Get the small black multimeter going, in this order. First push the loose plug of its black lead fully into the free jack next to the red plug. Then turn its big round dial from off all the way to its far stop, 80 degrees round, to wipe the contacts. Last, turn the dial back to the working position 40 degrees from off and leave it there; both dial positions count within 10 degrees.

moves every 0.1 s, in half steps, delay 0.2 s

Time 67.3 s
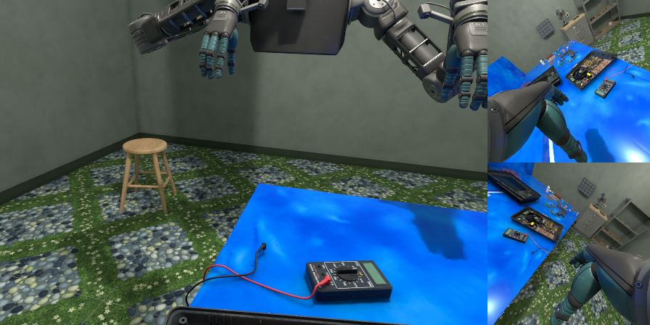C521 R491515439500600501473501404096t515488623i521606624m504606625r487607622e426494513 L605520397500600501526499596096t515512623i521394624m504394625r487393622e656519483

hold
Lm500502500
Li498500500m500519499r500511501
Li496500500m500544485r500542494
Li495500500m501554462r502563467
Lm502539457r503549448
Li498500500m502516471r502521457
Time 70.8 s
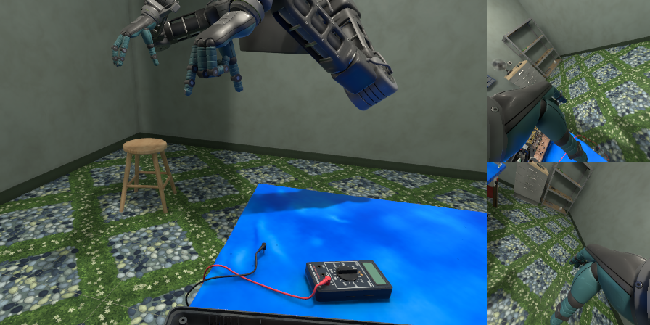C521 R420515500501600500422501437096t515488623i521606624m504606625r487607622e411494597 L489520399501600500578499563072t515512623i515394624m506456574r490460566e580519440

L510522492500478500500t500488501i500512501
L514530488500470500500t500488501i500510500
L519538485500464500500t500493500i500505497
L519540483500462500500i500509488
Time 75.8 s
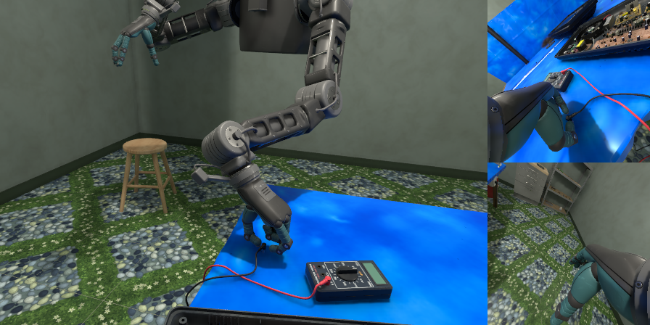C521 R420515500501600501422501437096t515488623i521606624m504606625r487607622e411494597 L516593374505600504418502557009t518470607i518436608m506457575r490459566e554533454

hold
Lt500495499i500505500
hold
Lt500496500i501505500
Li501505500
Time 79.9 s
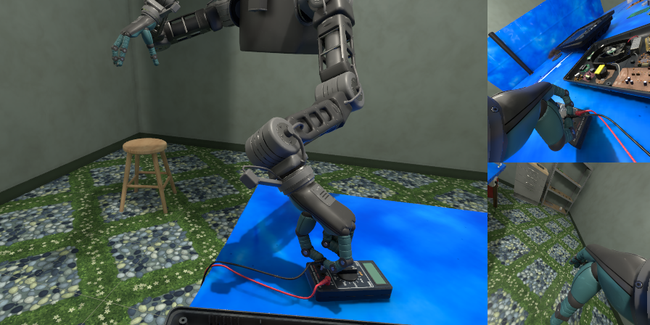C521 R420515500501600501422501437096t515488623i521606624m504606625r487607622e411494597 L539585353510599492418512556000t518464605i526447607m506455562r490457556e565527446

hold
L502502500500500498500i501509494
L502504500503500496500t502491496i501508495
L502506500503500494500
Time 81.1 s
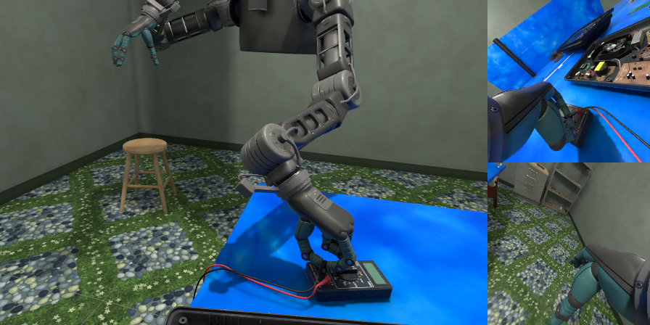C521 R420515500501600500422501437096t515488623i521606624m504606625r487607622e411494597 L540586353516599495419516556000t519465606i519446608m506455562r490457555e563527445

hold
hold
hold
hold
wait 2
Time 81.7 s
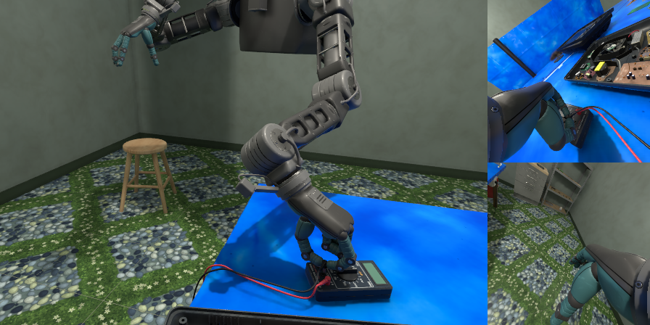C521 R420515500501600501422501437096t515488623i521606624m504606625r487607622e411494597 L540586353516599495419516556000t519465606i519445607m506455562r490457555e563527445

L500502500
L500504500
L498506500
hold
L498504500
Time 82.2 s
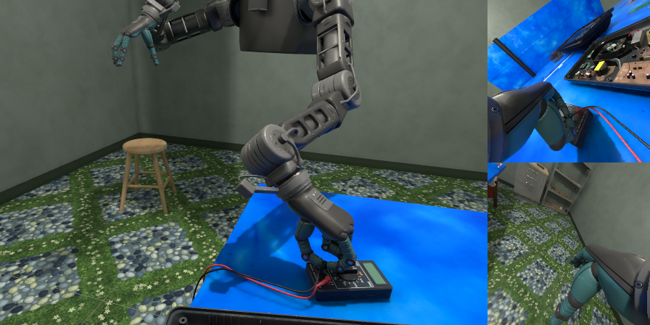C521 R420515500501600501422501437096t515488623i521606624m504606625r487607622e411494597 L540587353516599495419516556000t519465606i519445607m506455562r490457555e563527445

L500504500
hold
L502504500502500500500
L502504500502500502500
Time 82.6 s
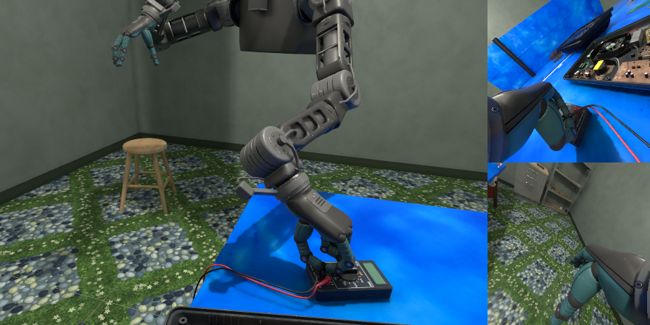C521 R420515500501600501422501437096t515488623i521606624m504606625r487607622e411494597 L540587353516599495419516556000t519465606i519445607m506455562r490457555e562526445

L502504500502500502500
L502504500501500504500t500495498i501504498
hold
L502504500503500505500i501505498
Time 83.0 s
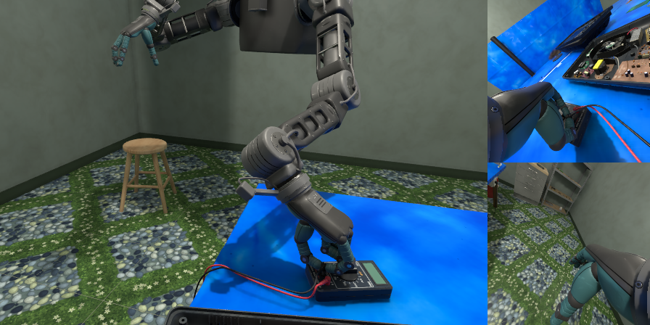C521 R420515500501600500422501437096t515488623i521606624m504606625r487607622e411494597 L540588353514599496419514557000t519465606i519445607m506455562r490457555e562527445

L502504500t500493497i501506497
L502506500501500504500t500492496i501507496
L502506500502500502500t500491496i501508496
L500500502500500500500t501490496i501509495
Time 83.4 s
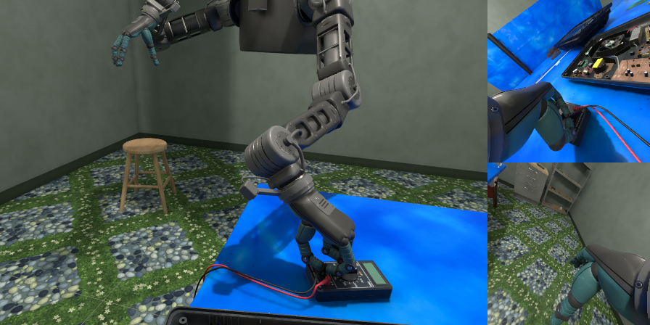C521 R420515500501600500422501437096t515488623i521606624m504606625r487607622e411494597 L540588353512599497419511557000t518464606i519445607m506455562r490457555e563527445

L500498500t502490496i502510495
Li502511494
hold
hold
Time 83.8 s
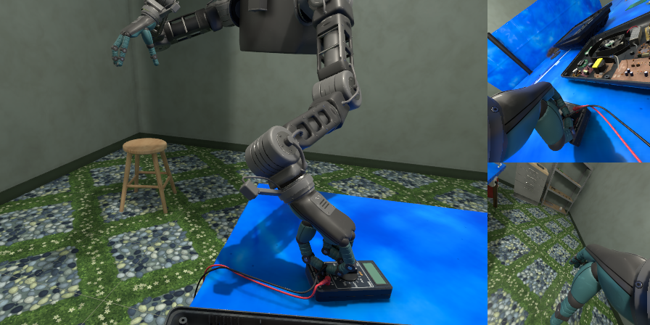C521 R420515500501600501422501437096t515488623i521606624m504606625r487607622e411494597 L540588353511599497419511557000t518464605i519445607m506455562r490457555e563527445

hold
hold
hold
hold
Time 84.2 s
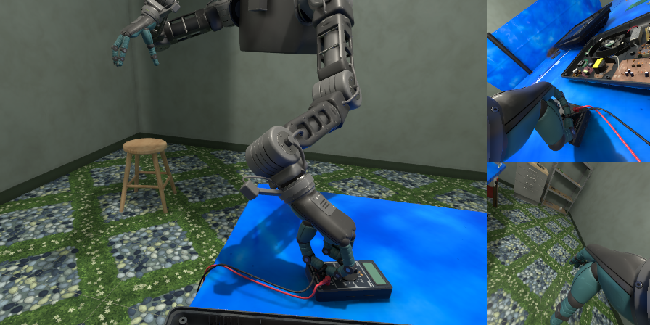C521 R420515500501600500422501437096t515488623i521606624m504606625r487607622e411494597 L540588353511599497419511557000t518464606i521446608m506455562r490457555e563527445

hold
L500502502
L500504502
L500506502
L500508502
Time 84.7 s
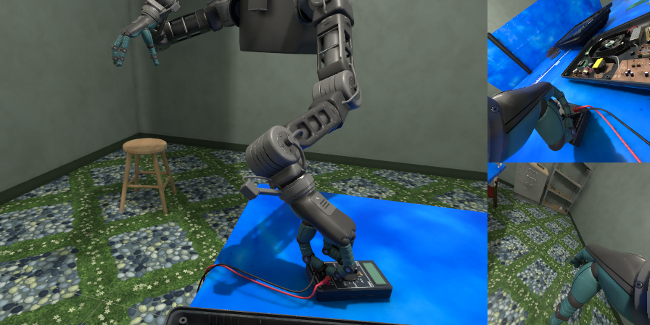C521 R420515500501600500422501437096t515488623i521606624m504606625r487607622e411494597 L540588353511599497419511557000t518464606i521446608m506455562r490457555e563527445

hold
L500504502
hold
hold
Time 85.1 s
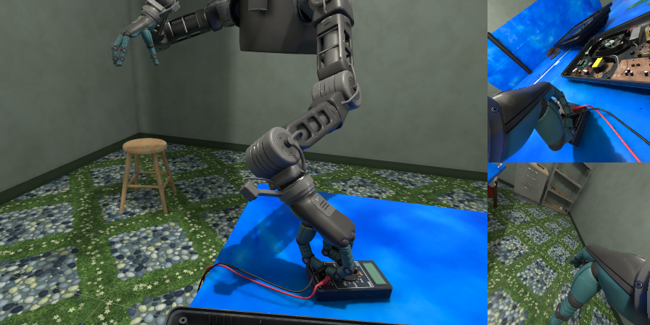C521 R420515500501600500422501437096t515488623i521606624m504606625r487607622e411494597 L540589353511599497419511557000t518463605i521446607m506455562r490457555e563527445

Lt502494498i500507496
Lt500499500i499501500
Lt500502500i500498500
Lt500504500i500496500
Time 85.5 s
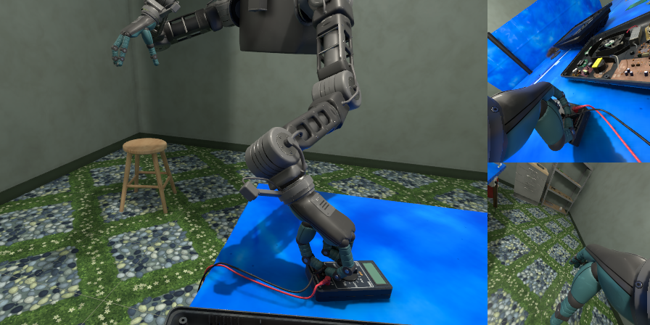C521 R420515500501600500422501437096t515488623i521606624m504606625r487607622e411494597 L540589353511599497419511557000t518464606i522446608m506455562r490457555e563527445

Lt500504501
Lt500502500
L500496498502500502500t500499500i499497500m500501504r500502503
L500490498501500504500i498497500m500502507r500501505
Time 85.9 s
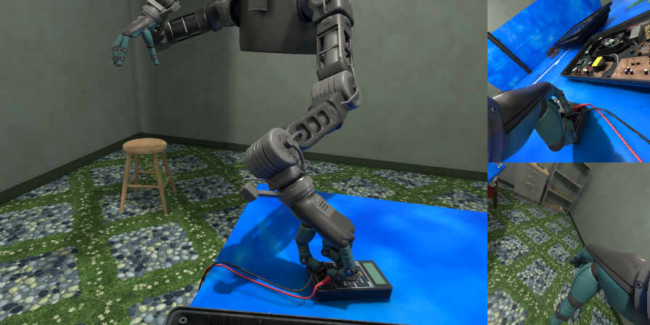C521 R420515500501600501422501437096t515488623i521606624m504606625r487607622e411494597 L540589354511599497419511557005t517468606i522442608m506455562r490457555e563527446

L500484498502500509500i498498500m500502507r500501505
L500480498504500511500i498499500m500500506r500501506
L500478498504500513500t500501500i498500500m500500505r500501505
L498480498502500511500r500501504
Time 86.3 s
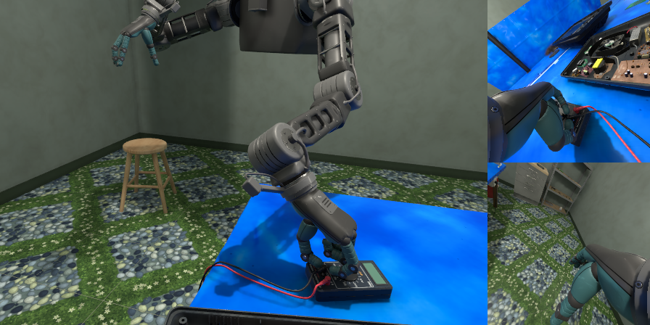C521 R420515500501600500422501437096t515488623i521606624m504606625r487607622e411494597 L540587353507600498418507557004t517466606i520439608m506457570r490458561e564527446

L500486500502502509500m500500502
hold
hold
hold
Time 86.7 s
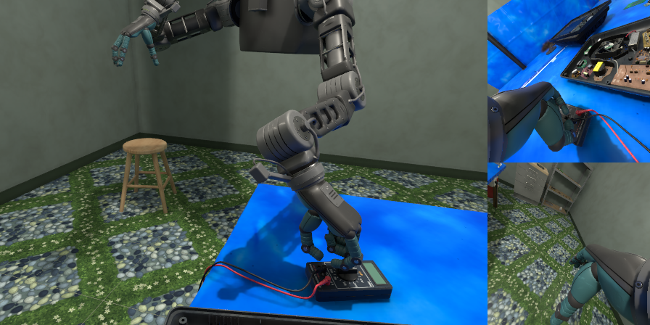C521 R420515500501600500422501437096t515488623i521606624m504606625r487607622e411494597 L540584353500600500418500558004t517467606i518439608m506457574r490459566e566527446

Lt500496500i500505500
hold
Li501505500
Lt500498501i501505500
Li501505500
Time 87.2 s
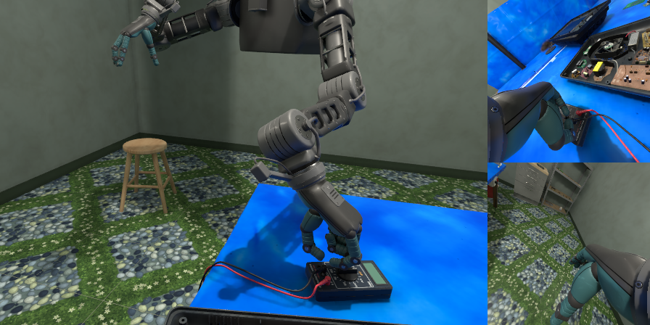C521 R420515500501600501422501437096t515488623i521606624m504606625r487607622e411494597 L540584353500600501418500558000t517465606i518442608m506457574r490459566e567527446

Lt500498500i500504500
Lt500497500
Lt500496500
Lt500495500
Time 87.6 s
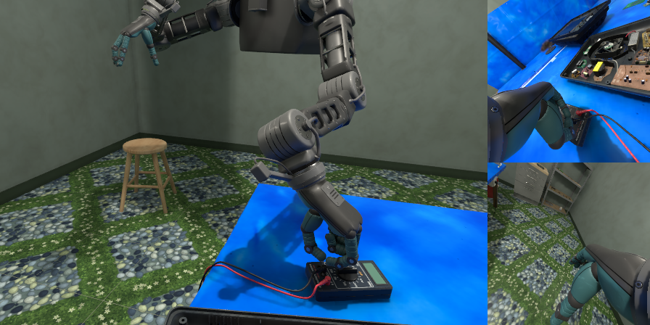C521 R420515500501600501422501437096t515488623i521606624m504606625r487607622e411494597 L540584353500600501418500558000t517463607i519448608m506457574r490459566e567527446

L498504498t500499498i500503498
L498508498t501498498i501504498m500500498r500500498
L498510500m500500497r500500497
L500510502m500500497r500500497
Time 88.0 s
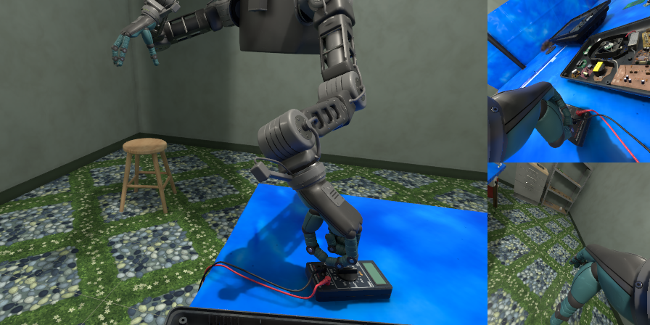C521 R420515500501600501422501437096t515488623i521606624m504606625r487607622e411494597 L540584353500600501418500558000t517460607i519448609m506457574r490459566e567527446

L499510504m500500497r500500497
L499510506r500499498
L497512508t500497498
L498516510t501493497i501506497m500500499
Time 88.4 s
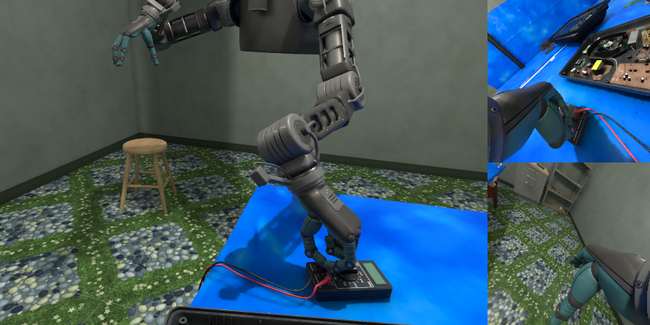C521 R420515500501600500422501437096t515488623i521606624m504606625r487607622e411494597 L539586353500600500418500558000t518460606i520449608m506457570r490459562e566527446

L498518512t501490495i501508495m500500497r500499498
L497520514r500499497
L497522514m500500497
L497524516m500500497r500499497
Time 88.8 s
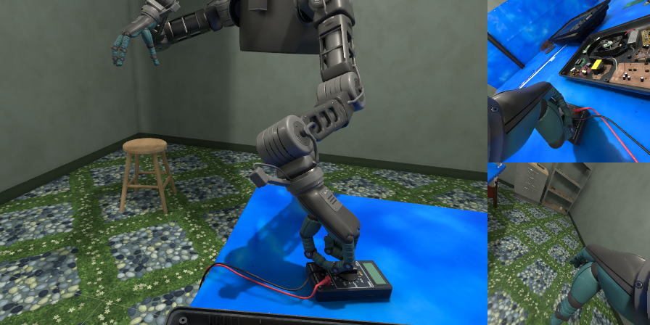C521 R420515499501600500422501437096t515488623i521606624m504606625r487607622e411494597 L539586353500600500418500558000t518460606i520450607m506456568r490458560e566528446

L497524516i500508496
L495524517m500499498
L495526517
L496528520m500499499
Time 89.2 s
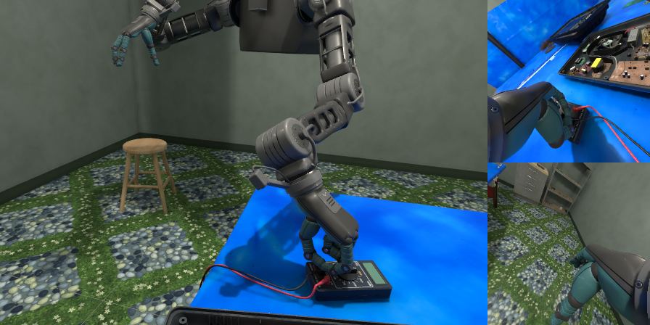C521 R420515499501600500422501437096t515488623i521606624m504606625r487607622e411494597 L539588354500600499418500558000t518459605i521449606m506456564r490457556e566528447

L496530522
L496534524
L495536526t501495498i500506498m500499498r500499498
L495538528t501500500i500502500m500499499r500500499
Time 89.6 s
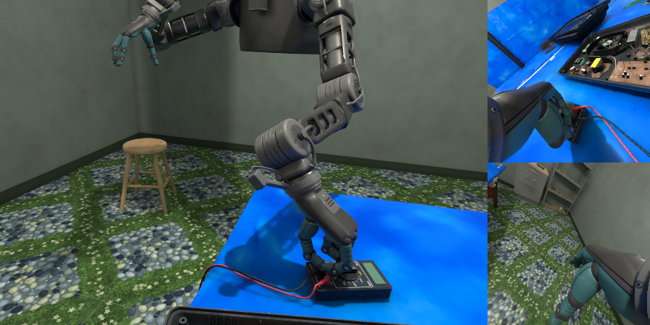C521 R420515499501600500422501437096t515488623i521606624m504606625r487607622e411494597 L539588354500600498418501558000t517459605i520449606m506455563r490457556e566528448

L497542530i501502501m500500502r500501501
L497542530m500501504r500502503
L498506510502500500500t500497500i500505501m500501505r500502504
L499506508504500501500t500494498i500508499m500501502r500501502
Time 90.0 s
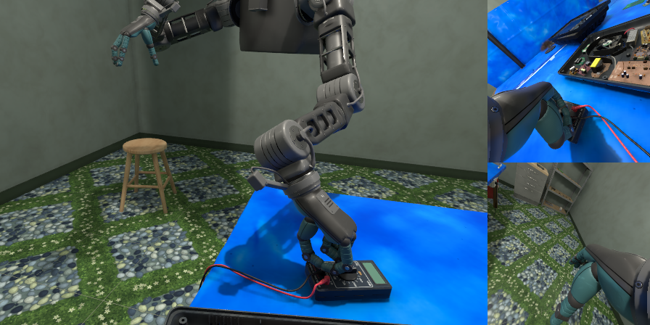C521 R421515499501600500422501437096t515488623i521606624m504606625r487607622e411494597 L539588354500600498418501557000t518459604i520448604m506454562r490457555e566529448

L499508508t501492497i501509498m500500499r500499500
Lt501491496i501509496m500500497r500499498
hold
Lr500499498
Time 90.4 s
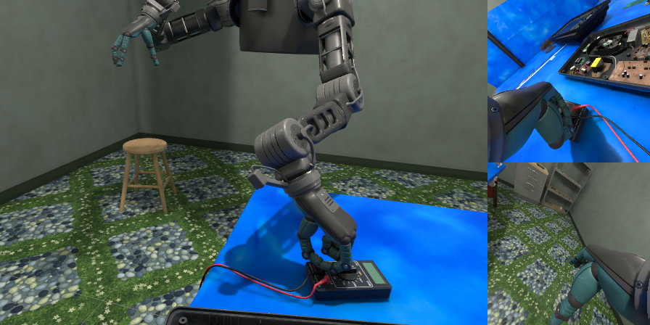C521 R420515500501600500422501437096t515488623i521606624m504606625r487607622e411494597 L539588354500600499418501557000t517460605i520450606m507456566r490458558e566528447

Lm500499499
Lt501494497i500505497m500499498r500499498
Lt500499500i499501500m500499498
L500502502500500500500t500500499i499500500m500500501r500501501
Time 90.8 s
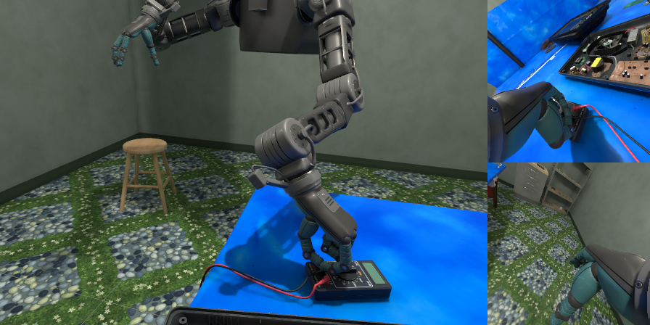C521 R420515500501600500422501437096t515488623i521606624m504606625r487607622e411494597 L539588354500600499418501557000t517459605i521450606m507455563r490457556e566528447

Lm500501504r500501503
Lt500499499m500501504r500501504
Lm500501503r500501503
Lm500501502r500501502
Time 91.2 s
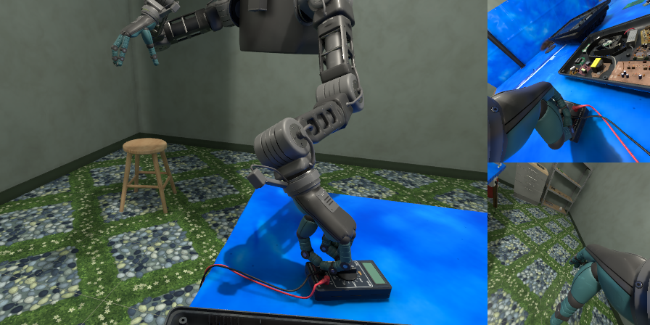C521 R420515500501600500422501437096t515488623i521606624m504606625r487607622e411494597 L538588354500600498418501557000t517461605i520449606m506455564r490457556e566528447

L500500500m500500502
Lr500500501
Lm500500501
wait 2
Lt501500500i500498500m500500501r500501501
Lt500505501i499492501m500500502r500501503
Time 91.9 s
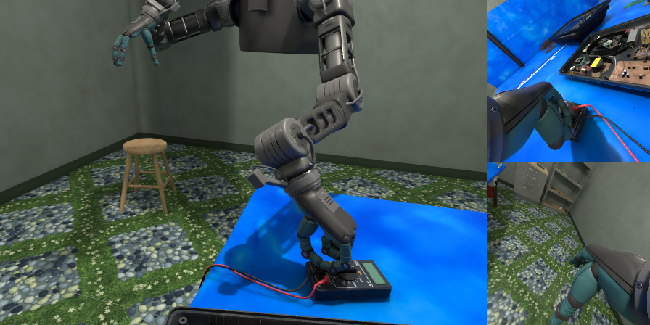C521 R420515500501600500422501437096t515488623i521606624m504606625r487607622e411494597 L538588354500600499418501557000t517461605i520449607m507456568r490458560e566528447

Lt500509502i498488501m500501504r500501505
Lt500509501i498489501m500500505r500501505
Li498491501m500500503r500500503
Li499497501m500500502
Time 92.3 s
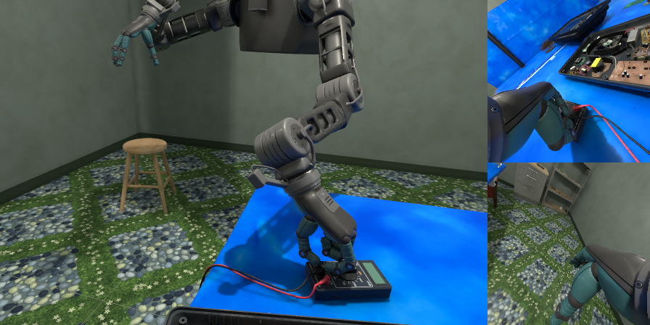C521 R420515500501600500422501437096t515488623i521606624m504606625r487607622e411494597 L539588354500600499418501557004t517467607i518440607m507457571r490460564e566528447

L500498502
L501494504504500499500i500501500
L504490503504504499500t500499500i500501499
L506486499502510500500
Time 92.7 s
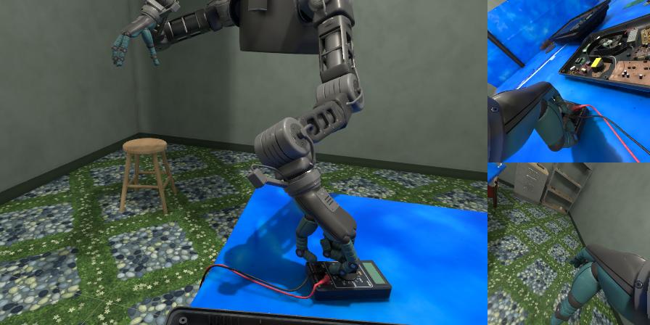C521 R420515500501600500422501437096t515488623i521606624m504606625r487607622e411494597 L539587355500600499418501557010t517471606i517434608m507457574r490460566e566528447

L510488500500520500500i500502500
L512492500500530500500i500501500
L514496499500536500500
L517496497500536500500
